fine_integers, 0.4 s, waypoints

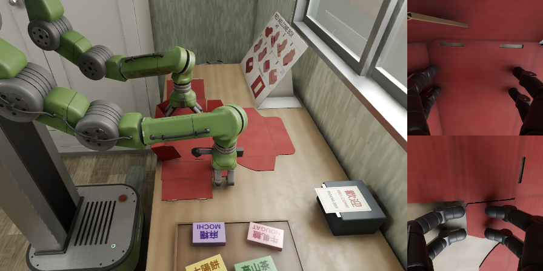R 592 -172 2, 0 21 -98, 1 98 21, 25, tips 18 -20 131, 18 21 131, -18 21 131, -18 -21 130. L 478 73 16, 0 -1 -100, 100 -1 0, 110, tips 19 63 147, 18 -63 147, -18 -63 147, -18 64 147. Base. Camera 500 -739 646, 5 76 -65, 100 -6 0
59179,-17227,186,117,31225,3279,2514,1836,-2044,13052,1842,2071,13076,-1842,2068,13070,-1842,-2067,13030,47804,7306,1641,22296,22077,-108,11037,1852,6310,14680,1842,-6327,14665,-1842,-6264,14694,-1842,6353,14664,0,0,0

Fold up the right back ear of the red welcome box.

59369,-16319,1208,122,31231,3299,2484,1836,-2007,13122,1842,2068,13102,-1842,2011,13085,-1842,-2062,13033,47073,7594,-536,22342,22155,38,10727,1851,6434,14672,1842,-5965,14835,-1842,-6527,14662,-1842,5841,14768,-2,-2,0
